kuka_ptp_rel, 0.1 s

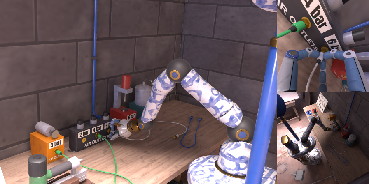R joints -27 47 -18 114 14 -38 68, 688 72 51, 88 -5 -47, 19 -87 45, 15, tips 0 -18 132, 9 4 130, -16 8 133. Torso joints 535. Base. Camera -313 1124 693, 60 -75 -28, -77 -64 6

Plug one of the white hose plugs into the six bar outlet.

PTP_REL {A1 0.10, A2 1.98, A3 0.06, A4 0.51, A5 -0.11, A6 -5.83, A7 0.75}
GRIP(19.4)
